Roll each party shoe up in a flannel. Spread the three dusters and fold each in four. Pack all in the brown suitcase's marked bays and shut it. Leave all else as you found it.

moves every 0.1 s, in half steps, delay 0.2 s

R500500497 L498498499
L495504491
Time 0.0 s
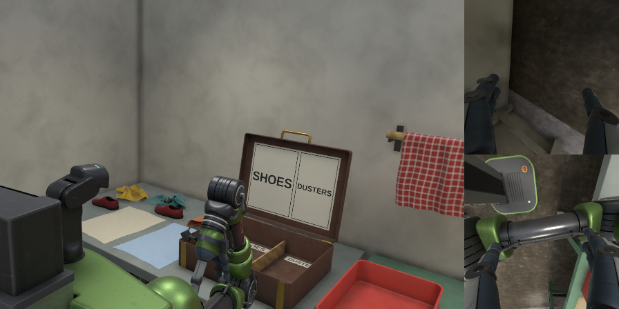C513 R492637471500600500546500589126t500425646i512574647m488574647e512662512 L450782621522588542460548422126t500575645i512426647m488426647e405719534

L488516476
R498498499 L477532452
L464546429
L455552415
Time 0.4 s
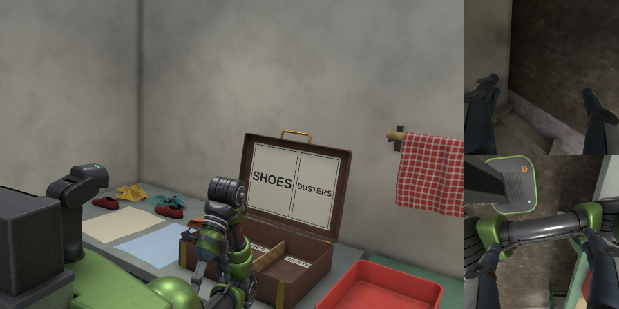C513 R492637471500600500546500589126t500425646i512574647m488574647e512662512 L448784619522588542460548422126t500575645i512426647m488426647e404720533

L451550406499500502500
L449544402
L449538400
L447532396497500500500
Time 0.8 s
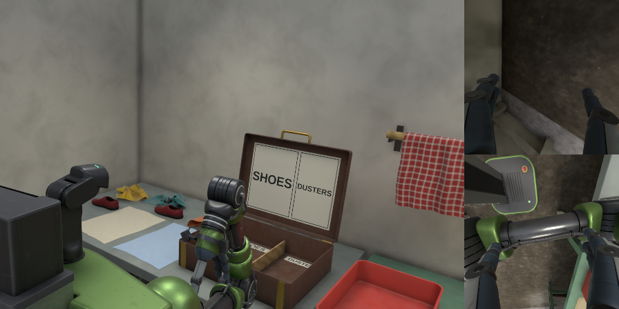C513 R492637471500600500546500589126t500425646i512574647m488574647e511662512 L441792604522588542460547422126t500575645i512426647m488426647e397731520

L447526396
L447518396
L445512394
L445506394499500502500
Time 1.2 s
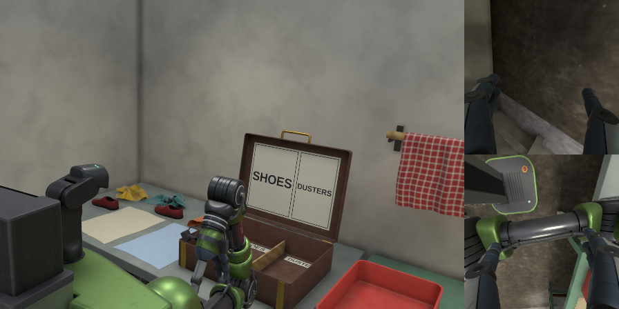C513 R492637471500600500546500589126t500425646i512574647m488574647e511662512 L432798586521589541459546421126t500575645i512426647m488426647e389740503

L445500394
L445494394
L445488394
L451486406497500500500
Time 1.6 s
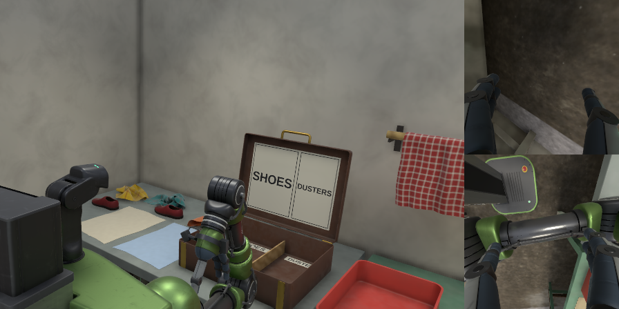C513 R492637471500600500546500589126t500425646i512574647m488574647e511662512 L422799568521589541459546421126t500575645i512426647m488426647e379744485

L460484424
L475488450
L487494475
L495498491
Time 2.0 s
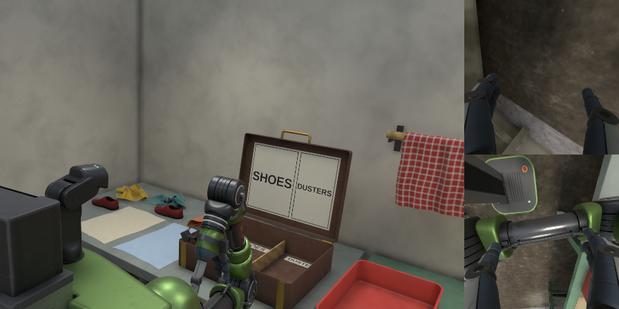C513 R492637471500600500546500589126t500425646i512574647m488574647e511662512 L414797553521589540459545421126t500575645i512426647m488426647e371743469

hold
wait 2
R500498497 L500496500
R500494497e500494500 L500492500e502494501
R500486497e500488500 L500484500e500486500
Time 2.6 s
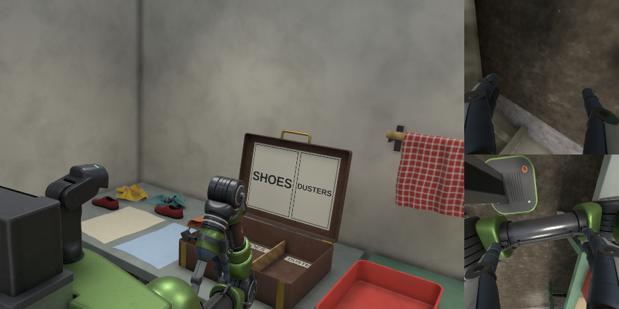C513 R492637471500600500546500589126t500425646i512574647m488574647e511662512 L413796551521589540459545421126t500575645i512426647m488426647e370743466

R498476499e500480500 L500476500e500476500
R498468499e500472500 L501468498e500468500
R498462499e500464500 L501462498e500462500
R500454497e500456500 L500454500e500456500
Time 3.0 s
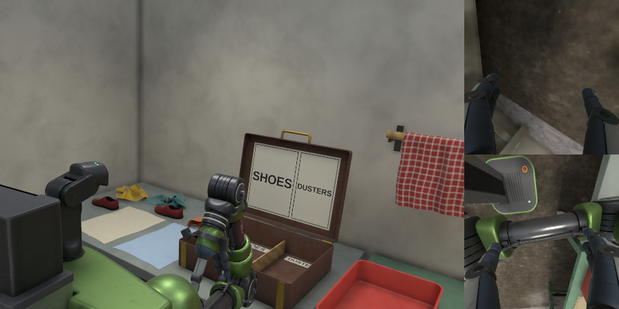C513 R492635471500600500546500589126t500425646i512574647m488574647e512660512 L413794551521589540459545421126t500575645i512426647m488426647e370741466

R500448497e500448500 L500446500e502452501
R500440497e502442501 L500438500e502450501
R498438499e502440501 L500438500e502450501
R498444499e500446500 L500444500e500450500
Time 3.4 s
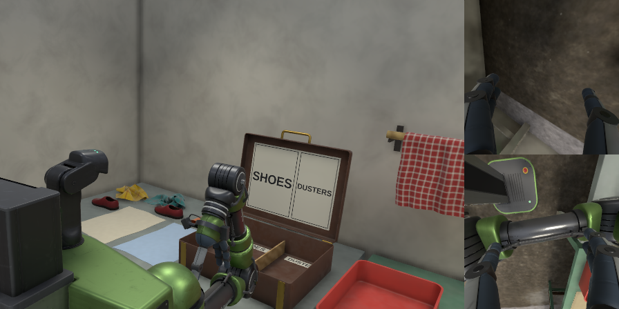C513 R492627471500600500546500589126t500425646i512574647m488574647e512653512 L413786551521589540459545421126t500575645i512426647m488426647e370734466

R498446499e500448500 L498446499e500450500
R500448497e500450500 L498448499e500450500
R500450497e500452500 L498450499e500450500
R500452497e500454500 L498452499e500450500
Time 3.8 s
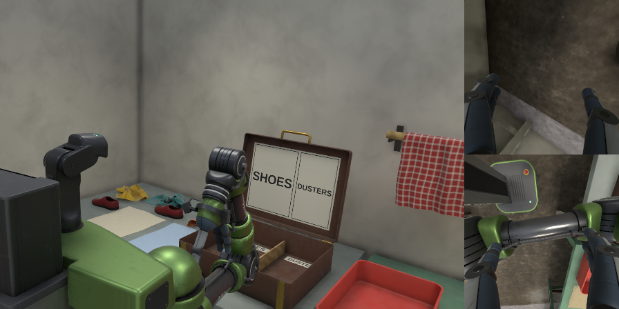C513 R492617471500600500546500589126t500425646i512574647m488574647e512642512 L413776551521589540459545421126t500575645i512426647m488426647e370725466

R498450499e500452500 L501450498e500450500
R498450499e500452500 L501450498e500450500
R498450499e500452500 L501450498e500450500
R500448497e500452500 L500448500e502450501
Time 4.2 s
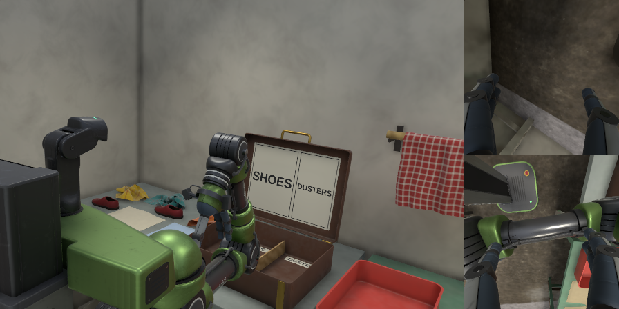C513 R492609471500600500546500589126t500425646i512574647m488574647e512634512 L413768551521589540459545421126t500575645i512426647m488426647e370716466

R500448497e501452498 L498448499e502450501
R500450497e501452498 L498448499e502450501
R500452497e500454500 L498450499e500450500
R500452497e500454500 L500450500e500450500
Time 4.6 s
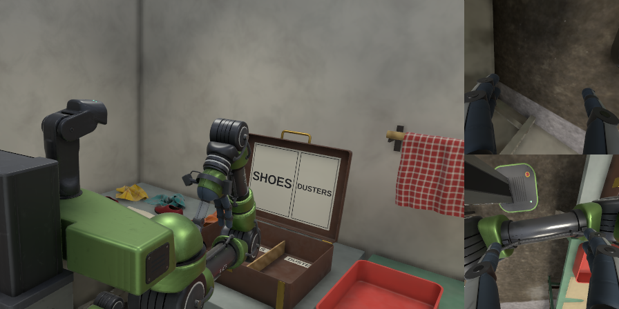C513 R492600471500600500546500589126t500425646i512574647m488574647e512625512 L413759551521589540459545421126t500575645i512426647m488426647e370708466

R498450499e500452500 L500450500e502450501
R498450499e500452500 L500450500e502450501
R498450499e500452500 L500450500e500450500
R500450497e500452500 L498450499e500450500
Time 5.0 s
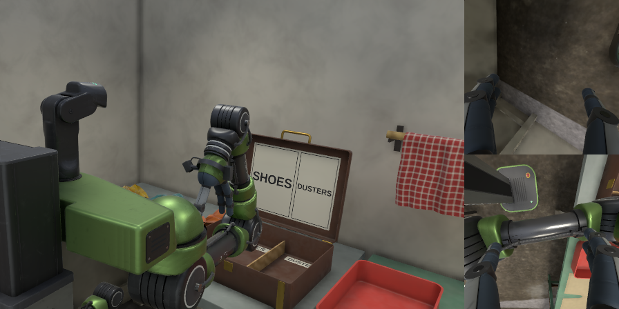C513 R492591471500600500546500589126t500425646i512574647m488574647e512616512 L413750551521589540459545421126t500575645i512426647m488426647e370699466

R500450497e500452500 L500450497e500450500
R500446497e500448500 L500446497e500450500
R500446497e500448500 L501446498e502450501
R498448499e500450500 L500448500e502450501
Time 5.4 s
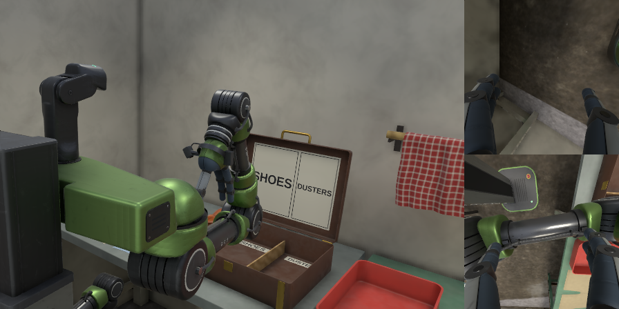C513 R492583471500600500546500589126t500425646i512574647m488574647e512608512 L413742551521589540459545420126t500575645i512426647m488426647e370690466

R498450499e500452500 L500450500e502450501
R498448499e500450500 L498448499e502450501
R500450497e500452500 L498448499e500450500
R500452497e500454500 L498450499e500450500
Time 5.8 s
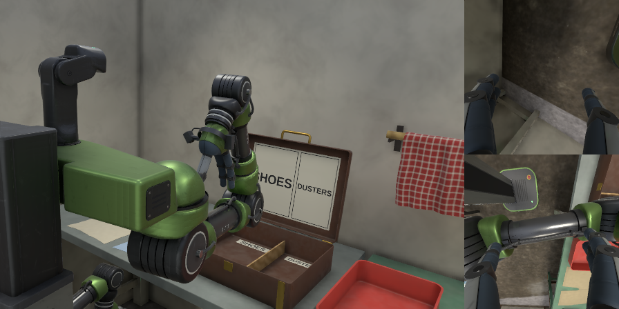C513 R492574471500600500546500589126t500425646i512574647m488574647e512599512 L413733551521589540459545421126t500575645i512426647m488426647e370682466

R498450496e500452500 L498450499e502450501
R500448497e500450500 L501450498e502450501
R500448497e500450500 L501448498e500450503
R500450497e500452500 L501448498e502450501
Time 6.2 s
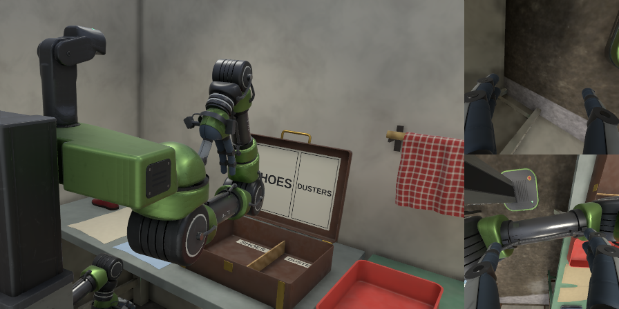C513 R492565471500600500546500589126t500425646i512574647m488574647e512590512 L413724551521589540459545421126t500575645i512426647m488426647e370673466

R500448497e500452500 L498448499e502450501
R498450499e500452500 L498450499e502450501
R498450499e500454500 L498450499e502450501
R497450498e500454500 L498450499e502450501
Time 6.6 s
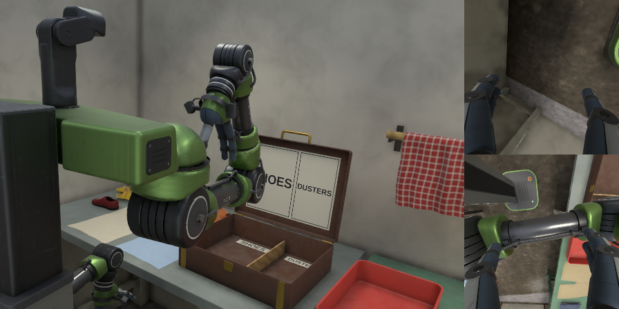C513 R492556471500600500546500589126t500425646i512574647m488574647e512581512 L413715551521589540459545421126t500575645i512426647m488426647e370664466

R498448496e500450500 L500448500e502450501
R498450496e500452500 L500448500e502450501
R500452497e500454500 L501450498e502450501
R500456497e501460498 L500456497e500450500
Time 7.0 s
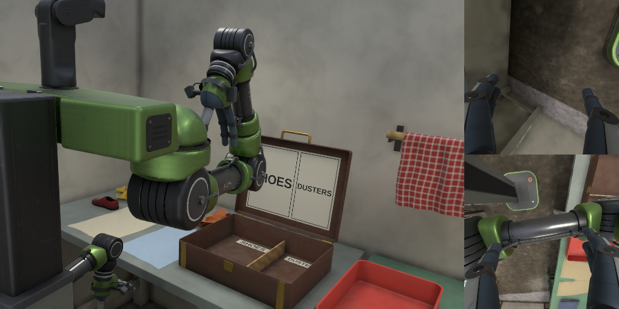C513 R492548471500600500546500589126t500425646i512574647m488574647e512573512 L413707551521589540459545420126t500575645i512426647m488426647e370655466

R500462497e500464497 L500462497e500450500
R500470497e500472497 L498470499e500460500
R498478499 L498478499e502472501
R498486499 L498486499
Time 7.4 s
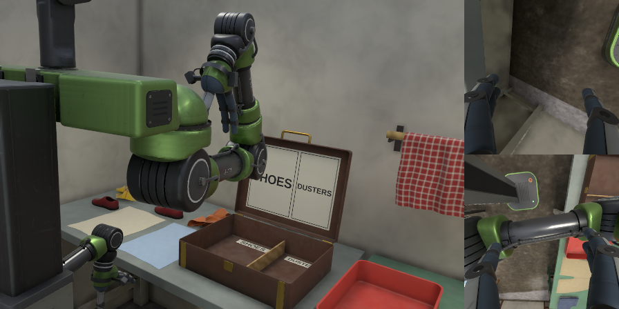C513 R492540471500600500546500589126t500425646i512574647m488574647e512565512 L413699551521589540459545420126t500575645i512426647m488426647e370647466

hold
hold
hold
hold
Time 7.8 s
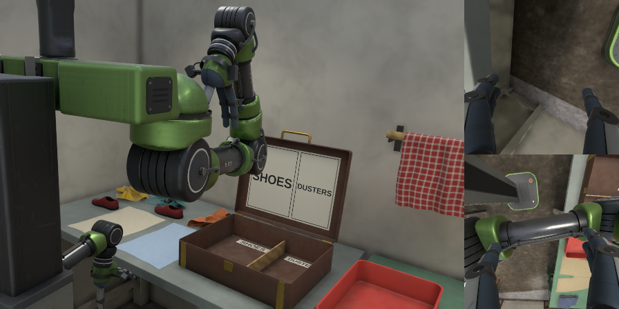C513 R492537471500600500546500589126t500425646i512574647m488574647e511563512 L413696551521589540459545420126t500575645i512426647m488426647e370643466

R500490497e500494500 L501490498e500492503
R500480497e500482500 L501480498e500480503
R500464497e500466500 L500464500e500464503
R498450496e500452500 L498450499e502454501
R498438496e502440501 L498436499e502448501
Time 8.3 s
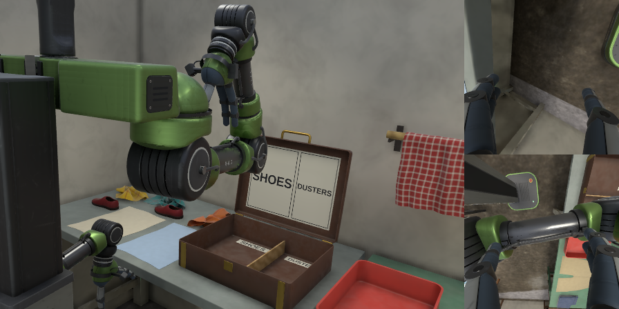C513 R492536471500600500546500589126t500425646i512574647m488574647e511561512 L413695551521589540459545420126t500575645i512426647m488426647e370642466

R498436496e502438501 L500436497e502448501
R500440497e500444500 L500440497e500448503
R500446497e500448500 L498446499e500448503
R498444499e500448500 L498444499e500448503
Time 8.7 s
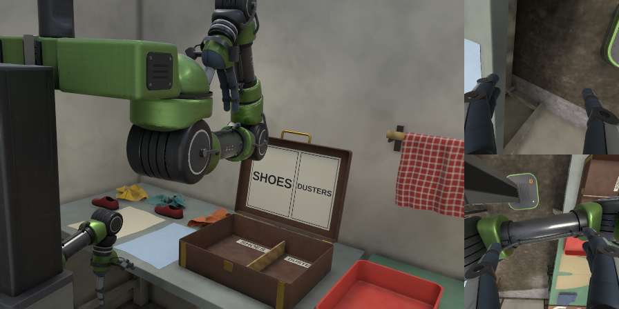C513 R492526471500600500546500589126t500425646i512574647m488574647e512551512 L413685551521589540459545421126t500575645i512426647m488426647e370634466

R498448499e500450500 L498448499e502448501
R500446497e500448500 L501446498e500448503
R498448496e500450500 L500448497e500448503
R498446496e500450500 L500446497e500448503
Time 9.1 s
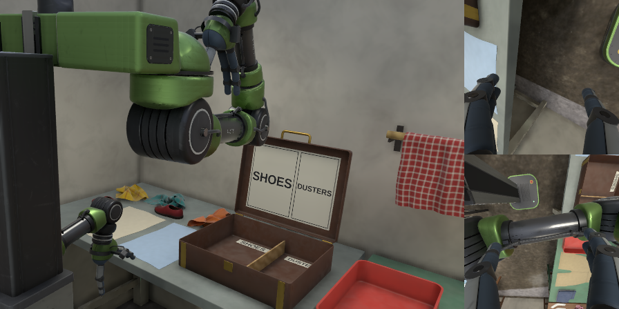C513 R492517471500600500546500589126t500425646i512574647m488574647e512542512 L413676551521589540459545421126t500575645i512426647m488426647e370625466

R498448496e500452500 L498448499e502448501
R500448497e500450500 L498446499e500448503
R500450497e500452500 L500448500e500448503
R500456497e500460497 L500456500e502448501
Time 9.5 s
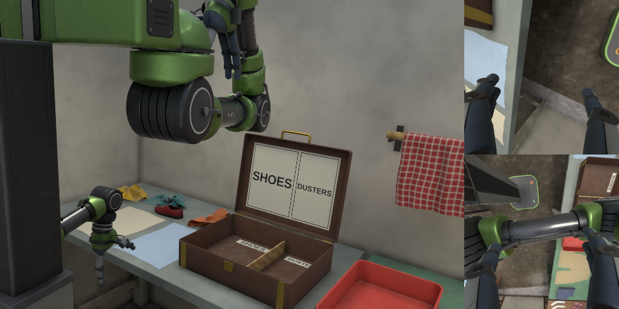C513 R492508471500600500546500589126t500425646i512574647m488574647e512533512 L413667551521589540459545421126t500575645i512426647m488426647e370616466

R500470497e498472499 L500470497e502458501
L500484497
hold
hold
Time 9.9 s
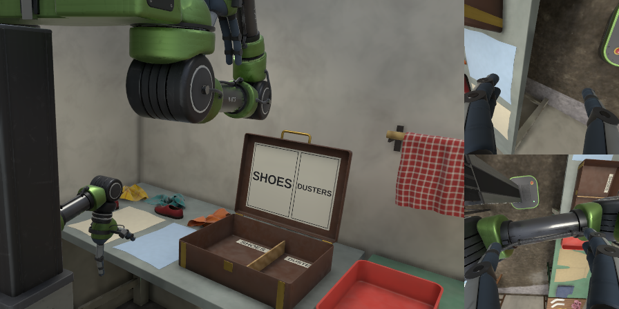C513 R492500471500600500546500589126t500425646i512574647m488574647e512525512 L413659551521589540459545420126t500575645i512426647m488426647e370607466

R498496499 L505490514503506500500
L510480530507514498500
L515470552510526497500
L519464570512534497500
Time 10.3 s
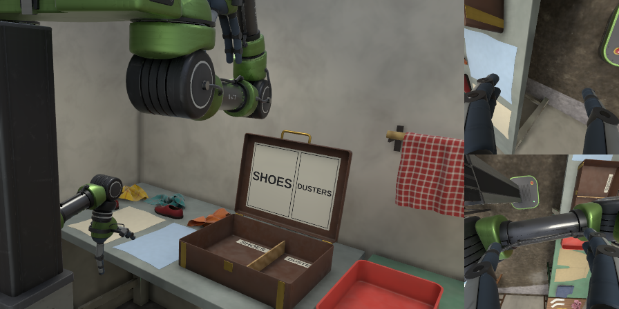C513 R492500471500600500546500589126t500425646i512574647m488574647e512525512 L414659551521589540458545421126t500575645i512426647m488426647e370606466

L520460579512538497500
L518456582513540500500
L513452581513540500500
L507450579513540503500
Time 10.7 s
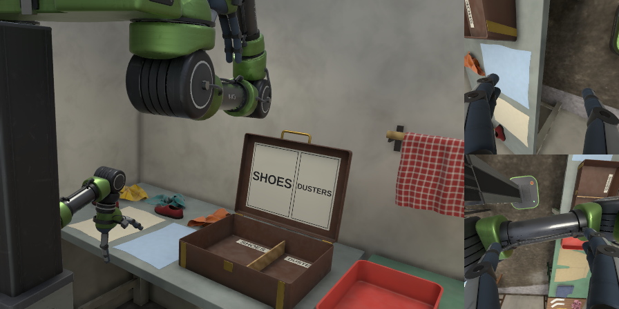C513 R492500471500600500546500589126t500425646i512574647m488574647e512525512 L417653562530586541446551433126t500575645i512426647m488426647e374607473

L504450576512540504500
L500448576512540507500
L495446572511540509500
L491444571511540509500
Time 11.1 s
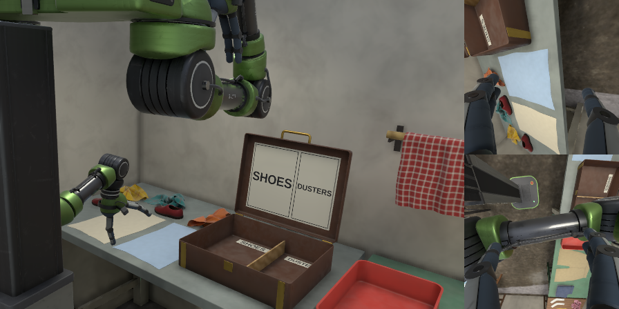C513 R492500471500600500546500589126t500425646i512574647m488574647e512525512 L419645576539584538432554451126t500575645i512426647m488426647e378606485

L485442569510538510500
L480442568509538512500
L475440564509538515500
L471438564508538516500
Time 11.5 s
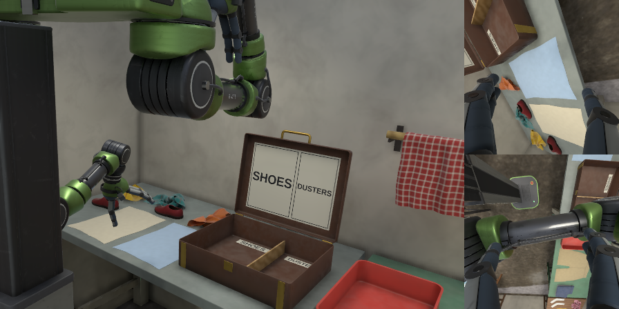C513 R492500471500600500546500589126t500425646i512574647m488574647e512525512 L418636589544584533420553473126t500575645i512426647m488426647e382604496

L464436560508538516500
L460434558507538518500
L454434556505536519500
L451432553504536521500
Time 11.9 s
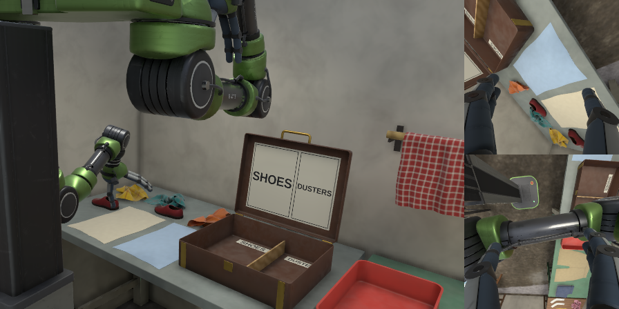C513 R492500471500600500546500589126t500425646i512574647m488574647e512525512 L413626600543586527411546495126t500575645i512426647m488426647e384601508

L444428550503536522500
L441426548502536524500
L436424544500534526500
L431422540498532526500
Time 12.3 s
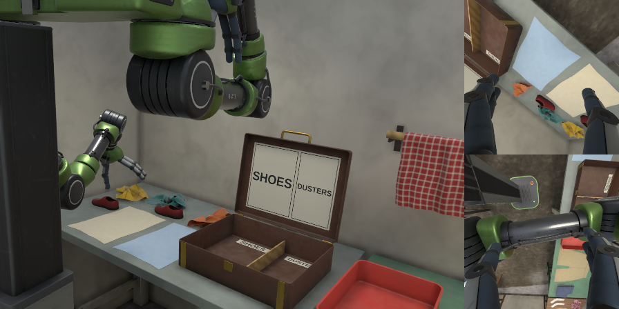C513 R492500471500600500546500589126t500425646i512574647m488574647e512525512 L405614610538590520408535516126t500575645i512426647m488426647e384596520

L426420537496532528500
L423416534496530528500
L421416530495530529500
L419414526494528528500
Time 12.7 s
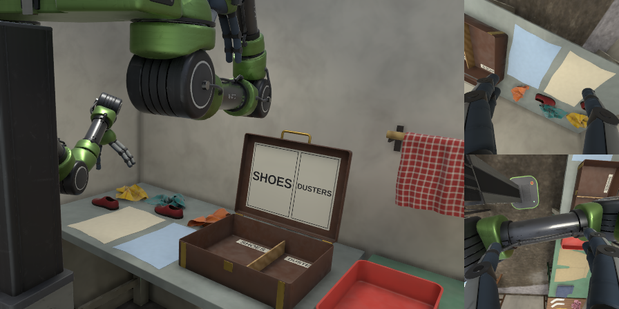C513 R492500471500600500546500589126t500425646i512574647m488574647e512524512 L393601618527595512409522535126t500575645i512426647m488426647e383589531

L417414522492528529500
L418414518492524527500
L430426512492520524500
L447442507494514518500
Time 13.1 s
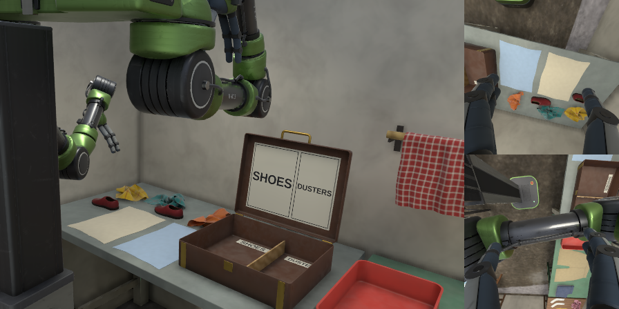C513 R492500471500600500546500589126t500425646i512574647m488574647e512524512 L378587623512599505414508550126t500575645i512426647m488426647e381581542

L469466501496508512500
hold
L497494498500502503500
hold
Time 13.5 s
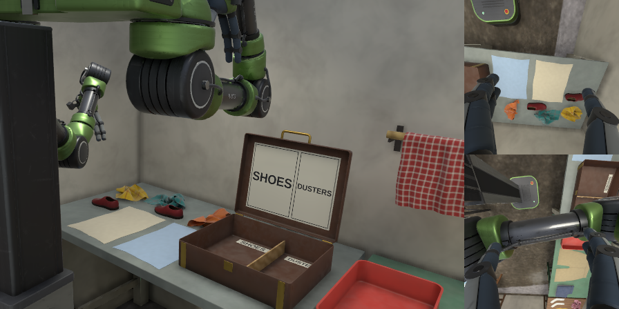C513 R492500471500600500546500589126t500425646i512574647m488574647e512524512 L368577625501600500419501558126t500575645i512426647m488426647e379575548

hold
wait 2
L502496494
hold
L502496494
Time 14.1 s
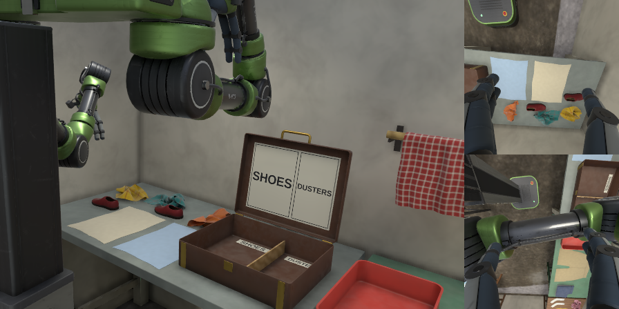C513 R492500471500600500546500589126t500425646i512574647m488574647e512524512 L367576625500600500419500559126t500575645i512426647m488426647e379575548

hold
hold
hold
B503504499
B507511497
